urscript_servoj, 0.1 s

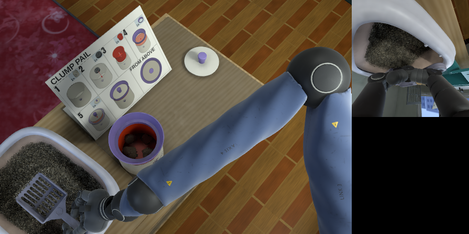R joints 124 26 -118 123 -34 -13 46, 728 120 182, 45 52 -72, -76 65 0, 0, tips 0 -2 164, 15 -26 119, -15 32 179. Torso joints 531. Base. Camera 444 -28 1173, 30 -26 -92, -65 -76 0
servoj([2.1685, 0.4571, -2.0512, 2.1466, -0.5941, -0.2187, 0.8087])
rq_move(255)
set_thumb([0.000, -0.002, 0.164])
set_index([0.015, -0.026, 0.119])
set_middle([-0.015, 0.032, 0.179])
set_torso([0.531])
set_base([0.000, 0.000, 0.0000])

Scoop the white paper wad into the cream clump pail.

servoj([2.1745, 0.4624, -2.0517, 2.1590, -0.5925, -0.2123, 0.8157])
set_thumb([0.000, 0.003, 0.162])
set_index([0.015, -0.026, 0.118])
set_middle([-0.015, 0.018, 0.174])
set_base([0.000, 0.000, 0.0001])
